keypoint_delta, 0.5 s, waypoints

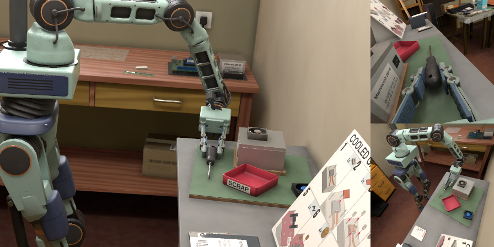R 134 677 1677, -8 31 -95, -100 0 8, 30. Base. Camera 708, 3 34 94, 100 -8 0

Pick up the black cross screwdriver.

R514439497462519509521519507
